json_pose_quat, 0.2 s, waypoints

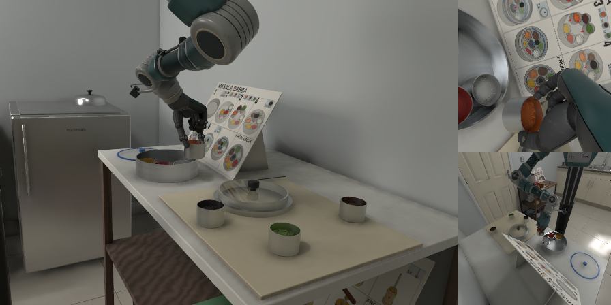R 421 -81 122, 7 -35 -94, 98 21 -1, 34, tips 15 13 124, 15 80 125, 6 45 63, -10 42 56, -22 41 51. Base. Camera -232 -837 340, 70 67 -24, 70 -71 6
{"arm": {"position": [0.421, -0.081, 0.122], "rotation": [0.138, 0.617, 0.766, -0.116], "gripper": 0.034, "thumb": [0.015, 0.013, 0.124], "index": [0.015, 0.080, 0.125], "middle": [0.006, 0.045, 0.063], "ring": [-0.010, 0.042, 0.056], "little": [-0.022, 0.041, 0.051]}, "base": [0.000, 0.000, 0.000]}

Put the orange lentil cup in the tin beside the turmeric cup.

{"arm": {"position": [0.415, -0.031, 0.122], "rotation": [0.137, 0.602, 0.778, -0.116], "gripper": 0.019, "thumb": [0.016, 0.025, 0.123], "index": [0.016, 0.068, 0.124], "little": [-0.021, 0.040, 0.052]}}
